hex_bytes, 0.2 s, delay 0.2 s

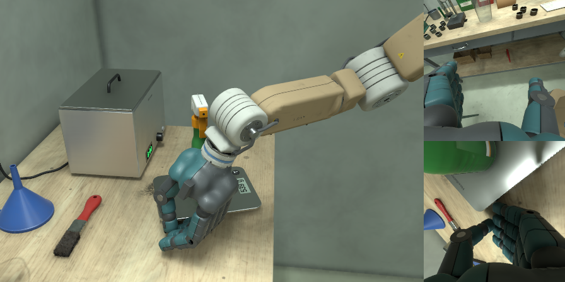R -72 539 645, -42 91 6, 78 40 -49, 0, tips 0 -12 179, 43 6 183, 14 6 183, -14 6 183, -43 6 183. L 431 459 -79, -79 61 6, 20 17 97, 156, tips 0 97 180, 43 -93 183, 14 -93 183, -14 -93 183, -43 -93 183. Camera 573, 0 48 88, 100 1 0

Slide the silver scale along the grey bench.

8C47D87E6800800800FF58008008008007EC8038008008008008008008007F28037F57F67FC800800800000800800800800800800800800800800800800800800800
